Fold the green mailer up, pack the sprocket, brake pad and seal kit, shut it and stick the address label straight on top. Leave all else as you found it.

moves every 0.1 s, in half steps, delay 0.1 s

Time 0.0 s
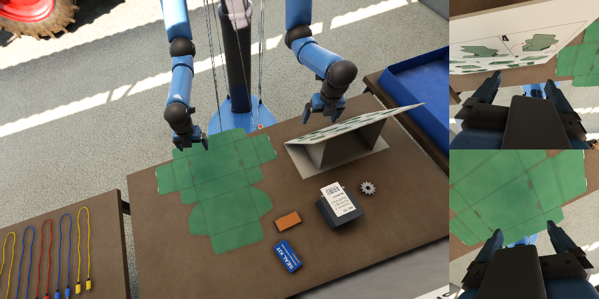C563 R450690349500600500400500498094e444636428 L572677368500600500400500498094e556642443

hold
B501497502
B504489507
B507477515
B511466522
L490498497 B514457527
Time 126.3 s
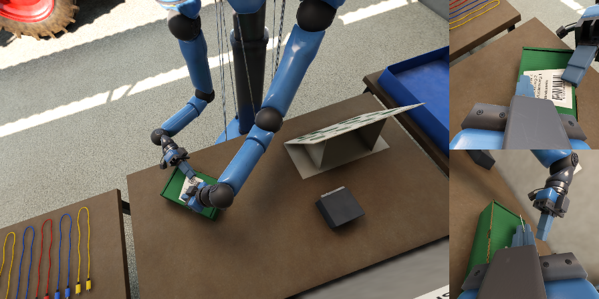C563 R450696319567515427472415456004e453700429 L442697299429569515539521590000e524662359

R504526510534488503500 L498524508
R502516506522492502500 L500516506
hold
hold
hold
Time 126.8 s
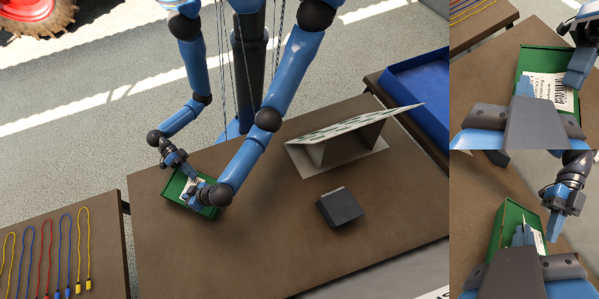C563 R451701321571530437477425438004e451700424 L441701300429569514539521590000e524663360

hold
hold
L502498500
hold
hold
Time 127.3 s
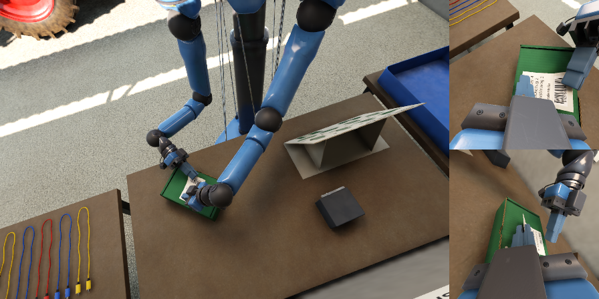C563 R451701321571530437477425438004e451700424 L441701300429569514539521590000e524663360

hold
L502516500
L502532500
L500530500
L500516500
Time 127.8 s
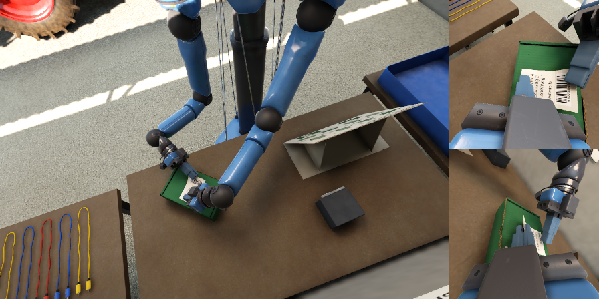C563 R451701321571530437477425438004e451700424 L442705300429569515539521590000e524663360

L500496504
L504486508
L510486522
L513496534
L511508528
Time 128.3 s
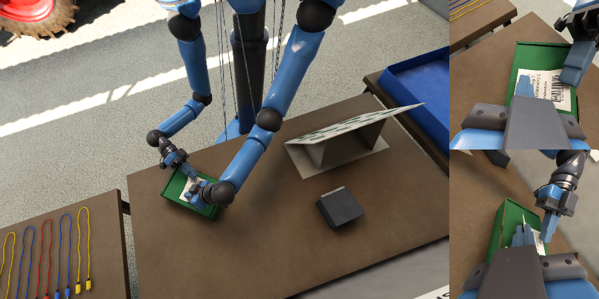C563 R451701321571530437477425438004e451700424 L443704303429569514539521590000e525666362

L506514514
L502512504
L500510500
hold
hold
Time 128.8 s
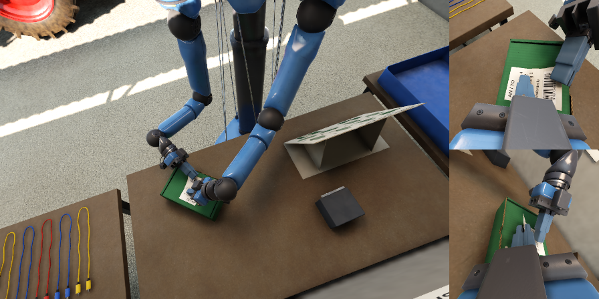C563 R451701321571530437477425438004e451700424 L444706306429569514539521590000e527671366

R500498500500500500512
hold
hold
hold
R500498502
